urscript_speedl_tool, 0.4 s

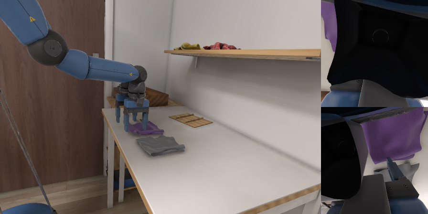R -83 295 752, 1 100 1, 90 -1 43, 70. L -140 295 852, 1 100 1, -90 1 -43, 70. Base. Camera 336, 2 25 97, 100 -8 0

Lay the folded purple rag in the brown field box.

speedl(in_tool([0.002, 0.009, 0.047, 0.02, 0.00, 0.02]), a=5) # right
rq_move(65) # right
speedl(in_tool([-0.001, -0.003, 0.045, -0.02, 0.00, 0.02]), a=5) # left
rq_move(65) # left
set_base([0.000, 0.000, 0.000])
